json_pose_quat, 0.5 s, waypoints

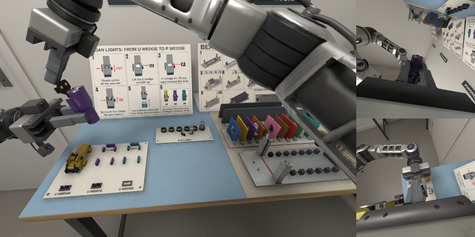R 441 203 284, 1 60 -80, 100 -2 0, 0. L 441 175 193, -3 -99 11, 100 -3 0, 28. Base. Camera 127 -9 395, 80 -9 -60, -11 -99 0
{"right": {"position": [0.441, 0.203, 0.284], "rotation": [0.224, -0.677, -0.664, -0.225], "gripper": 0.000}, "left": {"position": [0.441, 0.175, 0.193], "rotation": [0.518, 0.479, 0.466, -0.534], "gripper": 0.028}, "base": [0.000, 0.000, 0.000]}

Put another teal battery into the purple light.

{"right": {"position": [0.440, 0.175, 0.286], "rotation": [0.224, -0.676, -0.665, -0.225]}, "left": {"position": [0.441, 0.175, 0.194], "rotation": [0.518, 0.480, 0.467, -0.533], "gripper": 0.000}}
